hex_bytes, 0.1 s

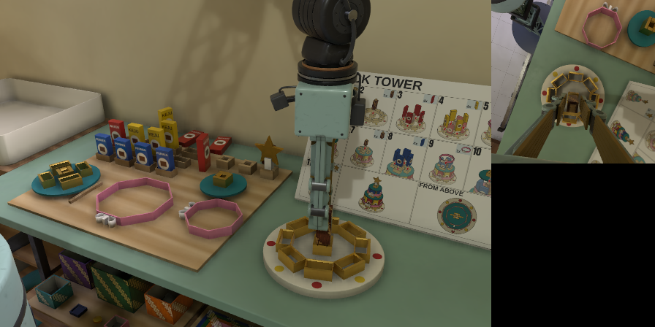R 115 448 694, -1 100 0, 25 0 97, 36. Camera 551, -2 45 89, 100 4 0

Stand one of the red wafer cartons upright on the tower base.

8008007A1800800800CB4
